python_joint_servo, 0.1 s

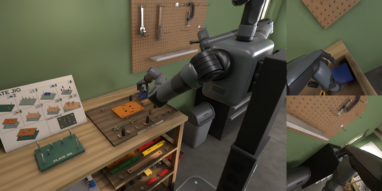R joints 47 105 -59 133 44 -98 105, 474 -470 306, -5 -36 -93, 49 -82 29, 96, tips 17 -13 122, 29 106 123, 6 107 125, -18 107 121. L joints 41 14 -53 71 9 -67 64, 655 6 42, -1 0 -100, -100 -6 1, 41, tips 17 -7 124, 27 -86 125, 6 -44 75, -13 -40 67. Torso joints 790. Base. Camera -226 828 687, 64 -59 -49, -67 -74 1
right.servo_j([0.823, 1.827, -1.036, 2.328, 0.769, -1.705, 1.833])
right.gripper.move(0.096)
right.move_thumb(0.017, -0.013, 0.122)
right.move_index(0.029, 0.106, 0.123)
right.move_middle(0.006, 0.107, 0.125)
right.move_ring(-0.018, 0.107, 0.121)
left.servo_j([0.722, 0.244, -0.929, 1.245, 0.159, -1.172, 1.115])
left.gripper.move(0.041)
left.move_thumb(0.017, -0.007, 0.124)
left.move_index(0.027, -0.086, 0.125)
left.move_middle(0.006, -0.044, 0.075)
left.move_ring(-0.013, -0.040, 0.067)
torso.move(0.790)
base.move(0.000, 0.000, 0.000)

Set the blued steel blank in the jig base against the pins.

right.move_index(0.029, 0.106, 0.124)
left.gripper.move(0.043)
left.move_thumb(0.017, -0.005, 0.124)
left.move_index(0.027, -0.087, 0.125)
